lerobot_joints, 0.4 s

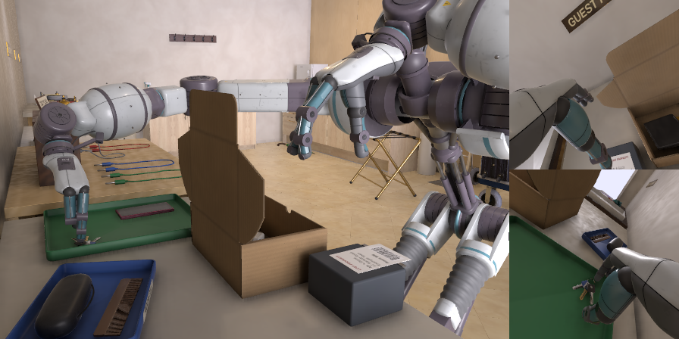R joints -54 132 82 62 130 -70 -75, 879 -349 40, 1 1 -100, 16 99 1, 43, tips 21 14 153, 21 102 155, 9 54 92. L joints 131 58 -70 137 66 -94 74, 614 163 270, 14 0 -99, -99 1 -14, 119, tips 22 14 152, 30 -130 154, 6 -130 154. Torso joints 285. Base. Camera 1106 616 387, -59 -78 -23, -80 60 0
{"right_j1.pos": -53.7, "right_j2.pos": 132.2, "right_j3.pos": 82.1, "right_j4.pos": 62.3, "right_j5.pos": 130.3, "right_j6.pos": -70.4, "right_j7.pos": -75.3, "right_grip.pos": 36, "right_thumb_x.pos": 21.3, "right_thumb_y.pos": 14.3, "right_thumb_z.pos": 153.1, "right_index_x.pos": 21.3, "right_index_y.pos": 101.5, "right_index_z.pos": 154.6, "right_middle_x.pos": 8.8, "right_middle_y.pos": 54.2, "right_middle_z.pos": 92.4, "left_j1.pos": 131.4, "left_j2.pos": 58.5, "left_j3.pos": -69.9, "left_j4.pos": 137.2, "left_j5.pos": 66.1, "left_j6.pos": -94.0, "left_j7.pos": 73.8, "left_grip.pos": 100, "left_thumb_x.pos": 21.5, "left_thumb_y.pos": 13.5, "left_thumb_z.pos": 151.9, "left_index_x.pos": 29.9, "left_index_y.pos": -129.7, "left_index_z.pos": 153.6, "left_middle_x.pos": 5.8, "left_middle_y.pos": -130.2, "left_middle_z.pos": 154.5, "t1.pos": 285.5, "forward.pos": 0.0, "left.pos": 0.0, "turn_left.pos": 0.0}

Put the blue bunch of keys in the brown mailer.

{"right_j1.pos": -54.2, "right_j2.pos": 132.9, "right_j3.pos": 82.4, "right_j4.pos": 62.2, "right_j5.pos": 130.8, "right_j6.pos": -70.8, "right_j7.pos": -76.8, "right_grip.pos": 26, "right_thumb_x.pos": 21.3, "right_thumb_y.pos": 20.9, "right_thumb_z.pos": 153.2, "right_index_x.pos": 21.3, "right_index_y.pos": 93.6, "right_index_z.pos": 154.6, "right_middle_x.pos": 8.8, "right_middle_y.pos": 54.2, "right_middle_z.pos": 92.6, "left_j1.pos": 131.5, "left_j2.pos": 58.5, "left_j3.pos": -69.9, "left_j4.pos": 137.2, "left_j5.pos": 66.1, "left_j6.pos": -94.0, "left_j7.pos": 73.8, "left_grip.pos": 100, "left_thumb_x.pos": 21.5, "left_thumb_y.pos": 13.5, "left_thumb_z.pos": 151.9, "left_index_x.pos": 29.9, "left_index_y.pos": -129.7, "left_index_z.pos": 153.6, "left_middle_x.pos": 5.8, "left_middle_y.pos": -130.2, "left_middle_z.pos": 154.5, "t1.pos": 285.5, "forward.pos": -0.1, "left.pos": -0.1, "turn_left.pos": 0.0}
